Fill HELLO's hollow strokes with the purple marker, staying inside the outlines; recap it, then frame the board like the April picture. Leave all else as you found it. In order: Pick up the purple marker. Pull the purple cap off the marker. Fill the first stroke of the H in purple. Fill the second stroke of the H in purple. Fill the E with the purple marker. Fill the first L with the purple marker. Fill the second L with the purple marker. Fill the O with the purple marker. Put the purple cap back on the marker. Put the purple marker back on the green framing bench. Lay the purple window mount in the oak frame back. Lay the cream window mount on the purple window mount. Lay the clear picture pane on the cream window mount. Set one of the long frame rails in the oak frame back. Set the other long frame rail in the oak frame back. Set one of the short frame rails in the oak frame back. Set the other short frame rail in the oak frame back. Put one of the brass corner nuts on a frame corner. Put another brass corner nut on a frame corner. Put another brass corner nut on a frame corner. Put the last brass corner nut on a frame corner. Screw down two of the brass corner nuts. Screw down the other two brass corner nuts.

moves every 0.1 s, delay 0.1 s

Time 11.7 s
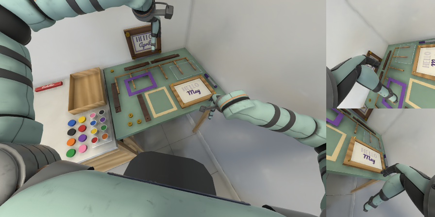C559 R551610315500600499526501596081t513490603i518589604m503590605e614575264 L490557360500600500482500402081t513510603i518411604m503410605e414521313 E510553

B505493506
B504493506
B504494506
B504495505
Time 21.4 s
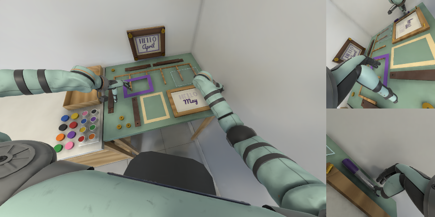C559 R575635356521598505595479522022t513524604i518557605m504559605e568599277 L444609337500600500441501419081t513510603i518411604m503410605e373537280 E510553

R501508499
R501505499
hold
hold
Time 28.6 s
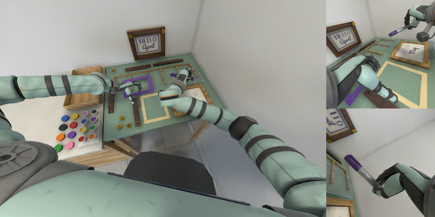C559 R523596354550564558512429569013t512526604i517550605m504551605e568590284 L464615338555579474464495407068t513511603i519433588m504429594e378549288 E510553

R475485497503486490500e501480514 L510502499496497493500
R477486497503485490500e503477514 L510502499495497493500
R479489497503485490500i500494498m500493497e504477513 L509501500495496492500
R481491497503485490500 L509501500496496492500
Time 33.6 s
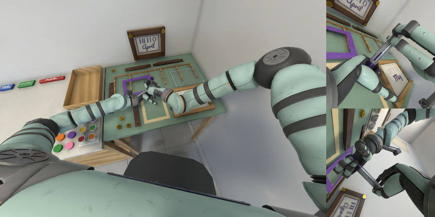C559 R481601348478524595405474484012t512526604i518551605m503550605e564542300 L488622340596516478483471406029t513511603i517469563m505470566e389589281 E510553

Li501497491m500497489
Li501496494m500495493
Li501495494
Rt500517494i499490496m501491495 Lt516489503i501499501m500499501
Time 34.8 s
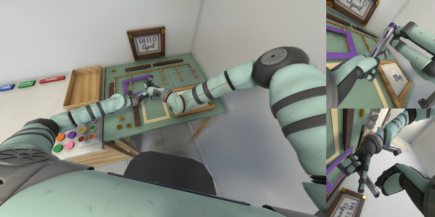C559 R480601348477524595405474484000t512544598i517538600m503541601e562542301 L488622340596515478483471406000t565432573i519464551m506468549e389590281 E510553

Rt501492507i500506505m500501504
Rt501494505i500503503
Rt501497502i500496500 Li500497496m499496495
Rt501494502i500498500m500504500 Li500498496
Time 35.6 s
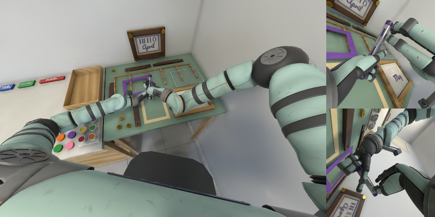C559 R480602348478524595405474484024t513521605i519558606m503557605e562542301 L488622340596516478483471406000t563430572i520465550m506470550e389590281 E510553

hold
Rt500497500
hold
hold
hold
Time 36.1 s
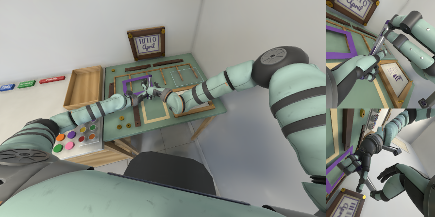C559 R480602348478524595405474484037t513515604i518563606m503564605e562542301 L488622340596516478483471406000t563430572i520465550m506470550e389590281 E510553

R501498497
R502497495
R503496491
R504495486
R504495483
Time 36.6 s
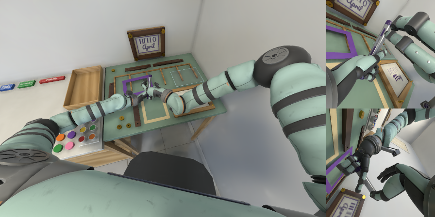C559 R481601345478524595405474484037t513515604i518563606m503564605e564541300 L488622340596515478483471406000t563430572i520465550m506470550e389590281 E510553

R504495483
R503495489
R502497495
Re497498500
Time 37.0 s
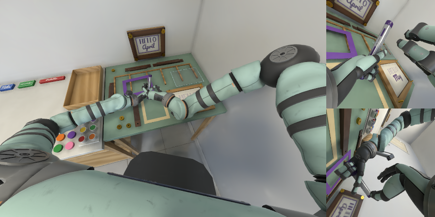C559 R482599340478524595405475484037t513515604i518563606m503564605e566541300 L488622340596516478483471406000t563430572i520465550m506470550e389590281 E510553

hold
hold
Lt496494497i499498495m498496493
Lt508520509
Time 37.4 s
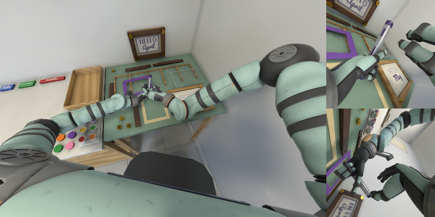C559 R482600340478524595405474484037t513515604i518563606m503564605e566540300 L488623340596515478483471406000t564431572i520465550m506470550e389590281 E510553

Lt513531508
Lt516539502i500497496
Lt515534493
Lt513531487
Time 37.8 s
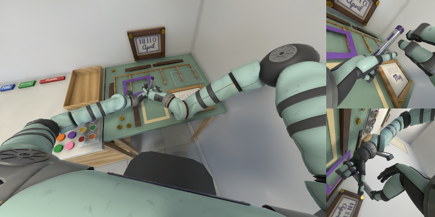C559 R482600340478524595405474484037t513515604i518563606m503564605e566540300 L488623340596516478483471406000t581470578i519467547m504469546e389590281 E510553

Lt502507499
Lt496499504
Lt495495506
hold
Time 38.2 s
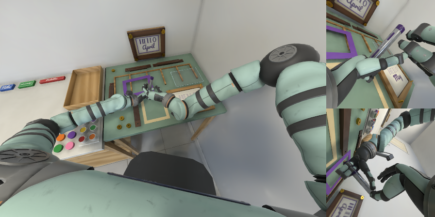C559 R482600340478524595405474484037t513515604i518563606m503564605e566540300 L488623340596516478483471406000t582478578i519467547m504469546e389590281 E510553

hold
Lt490513507
Lt479516515
Lt479515514
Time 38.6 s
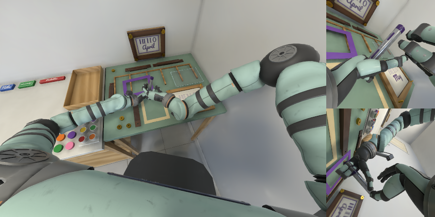C559 R482600340478524595405474484037t513515604i518563606m503564605e566540300 L488623340596515478483471406009t569489589i519467547m504469546e389590281 E510553

Lt477509512
Lt476505510
Lt474503509
Lt474501507
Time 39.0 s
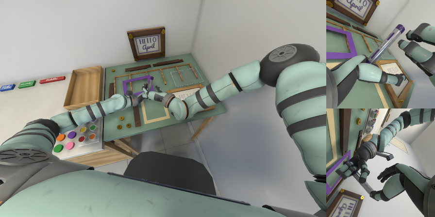C559 R482600340478524595405474484037t513515604i518563606m503564605e566540300 L488623340596516478483471406016t539496602i519467547m504469546e389590281 E510553

Lt473499504
Lt478498502
hold
hold
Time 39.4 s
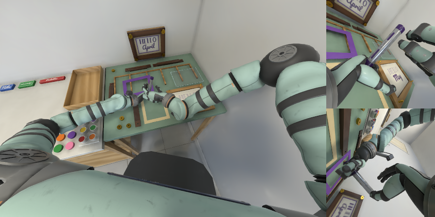C559 R482600340478524595405474484037t513515604i518563606m503564605e566540300 L488623340596516478483471406015t514495605i519467547m504469546e389590281 E510553

Rt504502500i500504500
Rt524514498i501519499m500511502
Rt541532488i503535492m500533500
Rt540548474i504546481m500550491
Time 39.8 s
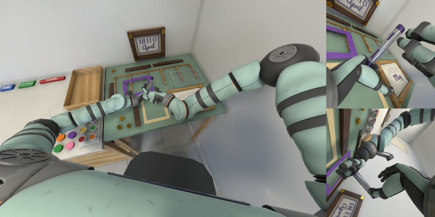C559 R482600340478524595405474484041t536526603i519582604m503577608e566540300 L488623340596516478483471406014t513495605i519467547m504469546e389590281 E510553

Rt518555463i504538478m501550480
Rt496545467i502521485m501533481
Ri501508492
Rt493510493i500500499m500504496
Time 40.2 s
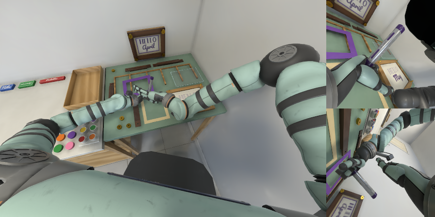C559 R482600340478524595405474484028t553583565i522618584m504627588e566540300 L488623340596516478483471406014t513495605i519467547m504469546e389590281 E510553

Rt497502499i499486508m500492506
Rt501498502i498466511m500471513
Rt501497503i498458505m500454508
Rt504496502i498466496m500457500
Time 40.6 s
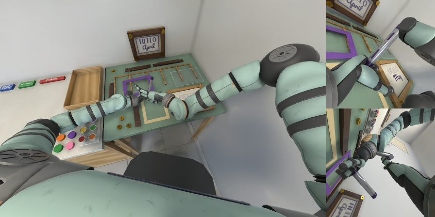C559 R482600340478524595405474484000t552583565i520580594m504590600e566540300 L488623340596516478483471406014t513495605i519467547m504469546e389590281 E510553

Ri499483495m500474495
Ri500492496m500488495
Rt501499501m500495497
hold
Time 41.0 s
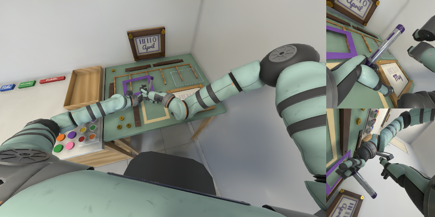C559 R482600340478524595405474484000t554581566i520568588m504572594e566540300 L488623340596516478483471406014t513495605i519467547m504469546e389590281 E510553

R501497503498501500500
R501495509495503501500
R501493513492505502500
R501493515491506502500
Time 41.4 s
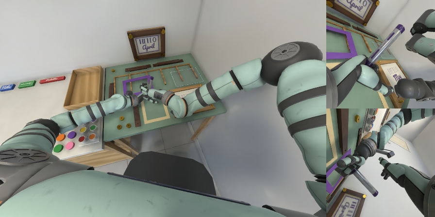C559 R482599344481530593404472490000t554580567i520567588m504571593e566538300 L488623340596516478483471406014t513495605i519467547m504469546e389590281 E510553

R501493515492506501500
R500493514492505501500e494489500
R501493514491505501500e493488500
R501493515491506501500e494488499
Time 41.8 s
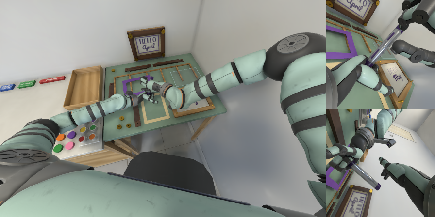C559 R483596352489544589405470503000t554581567i520567588m504571593e564534300 L488622340596515478483471406015t513495605i519467547m504469546e389589281 E510553

R501492515492506502500e495490499
R501492514492506502500
R502494514492505501500
R501494513493504501500 L501498499
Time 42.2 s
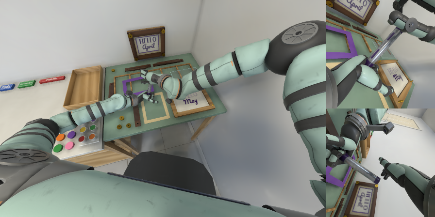C559 R483595359495554584406469515000t554581567i520567588m504571593e561530300 L488622340596516478483471406015t513495605i519467547m504469546e389589281 E510553

R501495509494504501500
R501495505496503501500
R501497502
R501498500
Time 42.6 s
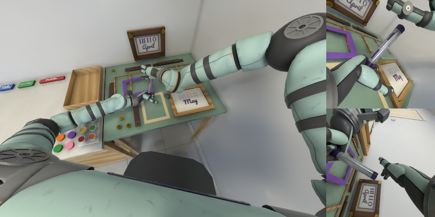C559 R483594361497558581407469520000t554581567i520567588m504571593e560528299 L488622340596515478483471406015t513495605i519467547m504469546e389589281 E510553

hold
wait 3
R501509500497500502500
R502519502494500503500e500518503
R500524499e498522503
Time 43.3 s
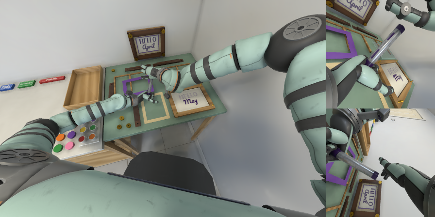C559 R484598362496562578408468521000t554581567i520567588m504571593e560532300 L488622340596516478483471406015t513495605i519467547m504469546e389589281 E510553

R497524494499500501500e497522502
R496522492e494521502
R496518493e494517501
R497512496
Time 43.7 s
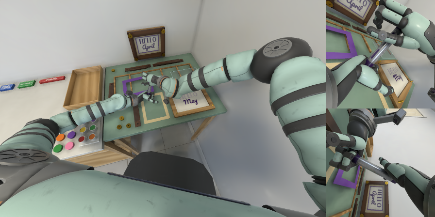C559 R482608360496563578408467521000t554581567i520567588m504571593e558540301 L488622340596516478483471406015t513495605i519467547m504469546e389589281 E510553

R499506497
R501502498
hold
hold
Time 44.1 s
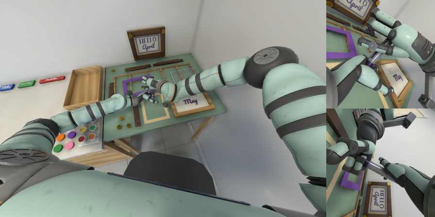C559 R481611359496563578408467521000t554581567i520567588m504571593e558542301 L488622340596515478483471406014t513495605i519467547m504469546e389589281 E510553

hold
Ri499487506m499486506
Ri500487506
Ri499480489m500478491
Ri498479486m501477486
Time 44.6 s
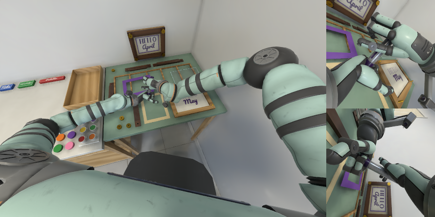C559 R481611359496563578408467521000t554581567i519553591m503555597e558542301 L488622340596515478483470406014t513495605i519467547m504469546e389589281 E510553

Ri498482484m501479483
Ri498488483m501485481
Ri499490482m500488480
Ri500495484m500492480
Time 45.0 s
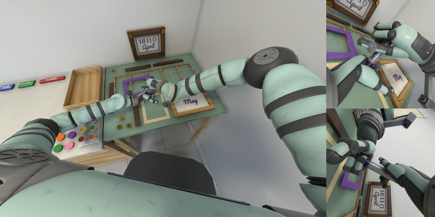C559 R481611359496563578408467521000t554581567i517534571m504534575e558542301 L488622340596515478483470406014t513495605i519467547m504469546e389589281 E510553

Ri500500488m500498484
Ri500504491m500503489
Ri500504494m500505493
Ri501506494
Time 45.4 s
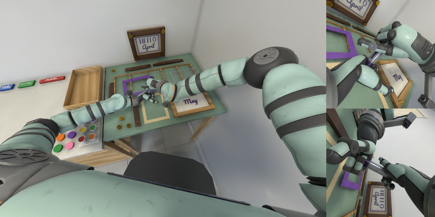C559 R481611359496563578408467521000t554581567i517534555m504532555e558542301 L488622340596516478483471406014t513495605i519467547m504469546e389589281 E510553

Ri502501501m500501501
Ri502501499m500501499
Ri502501497m500501497
R500498499i501502495m500502495
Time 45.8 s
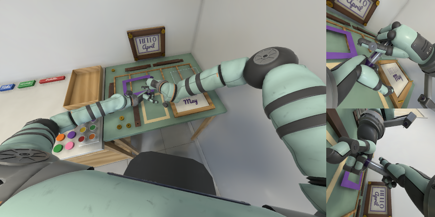C559 R481611359496563578408467521000t554581567i518534555m504534554e558542301 L488622340596515478483471406014t513495605i519467547m504469546e389589281 E510553

Ri501502494m500503494
Ri500503494m500503494
Rm500503493
Ri500504496m500504495
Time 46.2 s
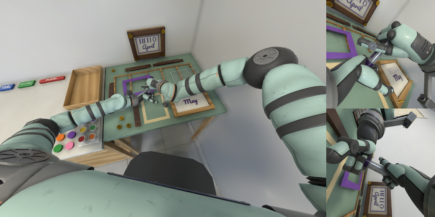C559 R481611360496562578408467521000t554581566i518534551m504536547e558542301 L488622340596516478483470406014t513495605i519467547m504469545e389589281 E510553

R501498499
Rm500505497
hold
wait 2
L501498499500499500500
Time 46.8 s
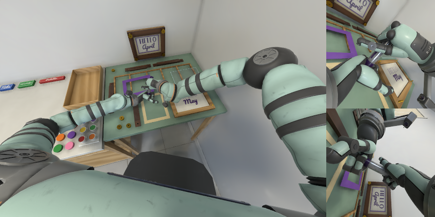C559 R481611360496562578408467521000t554581566i518534550m504536546e558542301 L488622340596516478483470406014t513495605i519467547m504469545e389589281 E510553

R500498499
hold
hold
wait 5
Rt497498505i501503493m500501495
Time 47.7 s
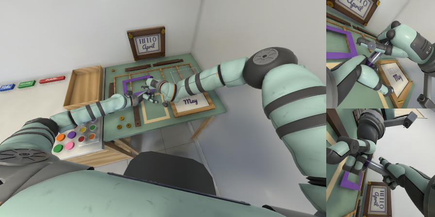C559 R481611360495562578408467521000t554581566i518534550m504536546e558542301 L488622340596515479484470406014t513495605i519467547m504469545e389589281 E510553

Rt497497505
hold
R501499499t498500502
hold
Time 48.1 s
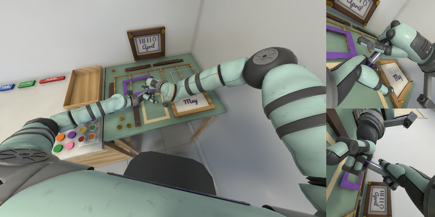C559 R481611360495562578408467521000t552579570i519533548m504535543e558542301 L488622340596515478484470406014t513495605i519467547m504469545e389589281 E510553

R501498499500500500500
Rt496501500
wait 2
R502497500
R502494501
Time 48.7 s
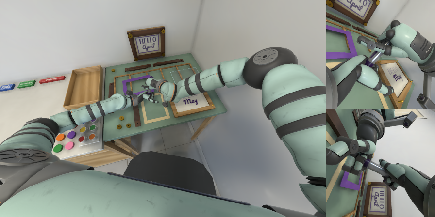C559 R481611360495562578408467521000t551580569i519533548m504535543e558542301 L488622340596515478484470406014t513495605i519467547m504469545e389589281 E510553

R503492501
R503491502
R504490502
R504489503
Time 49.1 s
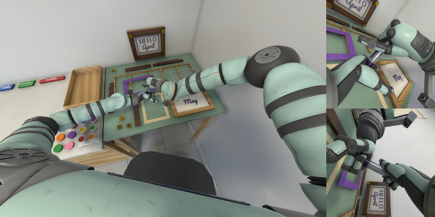C559 R482608361496562578408467521000t550580569i519533547m504535543e559541301 L488622340596516478484470406014t513495605i519467547m504469545e389588282 E510553

R503490501
R503491501
R503491502 L501498499500500500500
R504490502e501491499
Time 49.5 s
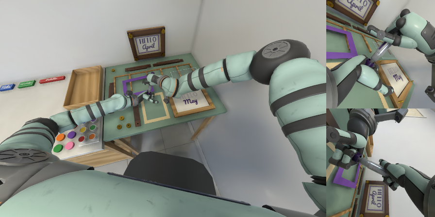C559 R483604362495562578408467521000t550580569i519533547m504535543e560538301 L488622340596516478484470406014t513495605i519467547m504469545e389589281 E510553

R504489502
R503490501
R502492500
R502494500
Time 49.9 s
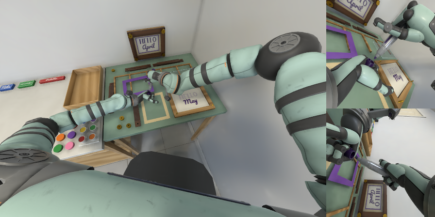C559 R484601363495563578408467521000t550580569i519533547m504535543e560535300 L488622340596516478484470406014t513495605i519467547m504469545e389589281 E510553

hold
hold
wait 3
Re505510501
R500499499e519527500
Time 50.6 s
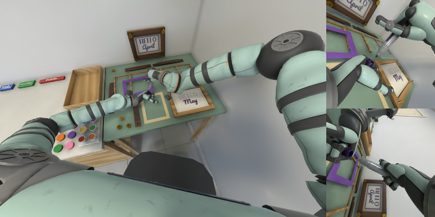C559 R484601363496563578408467521000t550580569i519533547m504535543e562535300 L488622340596516478484470406014t513495605i519467547m504469545e389589281 E510553

Re526541498
R502498499e524546495
Re519548492
Re514549490
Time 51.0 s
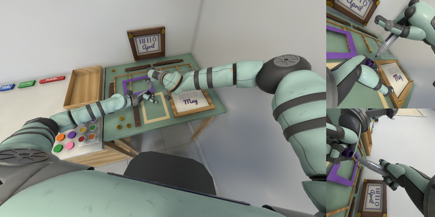C559 R484601363496563578408467521000t550580569i519533547m504535543e571554298 L488622340596516478484470406014t513495605i519467547m504469545e389589281 E510553

Re508550487
R500498499e502550484
Re497549482
Re491549480
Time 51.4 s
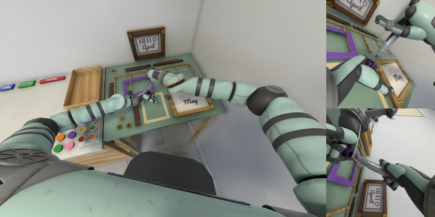C559 R484601364496563577408467521000t550580569i519533547m504535543e573575292 L488622340596516478484470406014t513495605i519467547m504469545e389589281 E510553

Re484548477
Re477546474
Re469543472
Re462538470
